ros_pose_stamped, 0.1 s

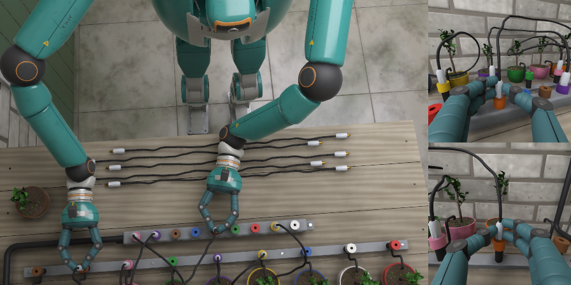R 667 -396 77, 100 0 0, 0 -100 8, 5, tips 0 -11 144, 12 11 146, -12 11 147. L 602 -64 66, 96 -27 0, -26 -96 -7, 5, tips 0 11 144, 12 -10 146, -12 -11 146. Base. Camera 706 -79 1221, -27 2 -96, 8 100 0
right_pose: {position: {x: 0.6669, y: -0.3956, z: 0.0771}, orientation: {x: 0.706, y: 0.028, z: 0.707, w: 0.030}}
right_gripper: {position: 0.0050}
right_thumb: {thumb_x: 0.0000, thumb_y: -0.0110, thumb_z: 0.1442}
right_index: {index_x: 0.0115, index_y: 0.0111, index_z: 0.1464}
right_middle: {middle_x: -0.0115, middle_y: 0.0111, middle_z: 0.1466}
left_pose: {position: {x: 0.6020, y: -0.0641, z: 0.0663}, orientation: {x: 0.696, y: -0.119, z: 0.705, w: 0.070}}
left_gripper: {position: 0.0048}
left_thumb: {thumb_x: 0.0000, thumb_y: 0.0111, thumb_z: 0.1440}
left_index: {index_x: 0.0115, index_y: -0.0102, index_z: 0.1461}
left_middle: {middle_x: -0.0115, middle_y: -0.0114, middle_z: 0.1459}
base: {forward: 0.0000, left: 0.0000, turn_left: 0.000}

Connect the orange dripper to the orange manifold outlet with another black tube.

right_pose: {position: {x: 0.6669, y: -0.3956, z: 0.0587}, orientation: {x: 0.720, y: 0.028, z: 0.692, w: 0.028}}
right_gripper: {position: 0.0000}
right_thumb: {thumb_x: 0.0000, thumb_y: 0.0204, thumb_z: 0.1243}
right_index: {index_x: 0.0115, index_y: -0.0150, index_z: 0.1323}
right_middle: {middle_x: -0.0115, middle_y: -0.0168, middle_z: 0.1316}
left_pose: {position: {x: 0.6020, y: -0.0641, z: 0.0489}, orientation: {x: 0.711, y: -0.122, z: 0.689, w: 0.068}}
left_gripper: {position: 0.0000}
left_thumb: {thumb_x: 0.0000, thumb_y: -0.0204, thumb_z: 0.1233}
left_index: {index_x: 0.0115, index_y: 0.0158, index_z: 0.1312}
left_middle: {middle_x: -0.0115, middle_y: 0.0146, middle_z: 0.1320}
base: {forward: -0.0001, left: 0.0000, turn_left: 0.000}
